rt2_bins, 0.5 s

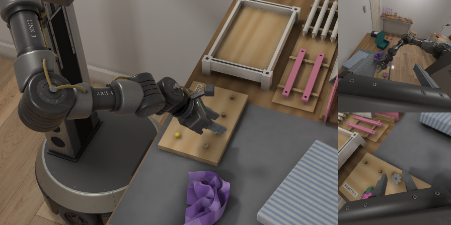R 567 -228 861, 51 44 -74, 65 -76 0, 41. L 452 -2 1402, -4 -89 -45, -100 6 -2, 110. Camera 888 -1158 1994, -30 60 -74, 92 39 -5

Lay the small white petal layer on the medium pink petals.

0 128 128 119 128 128 128 159 128 128 128 128 128 128 0
